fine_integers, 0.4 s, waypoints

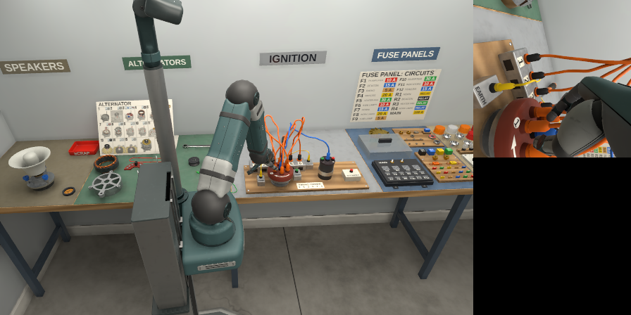R 375 463 993, 57 11 -82, -1 99 12, 15, tips 16 25 124, 16 68 125, 6 44 70. Base. Camera 50 -699 1895, 10 81 -58, 99 -14 -2
37550,46328,99299,302,25324,1625,1536,1577,2536,12433,1554,6763,12512,613,4381,7034,0,0,0

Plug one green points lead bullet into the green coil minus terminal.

36432,46104,100661,267,25261,1635,1263,1457,2743,12406,1454,6563,12512,610,4358,7329,3,0,-6
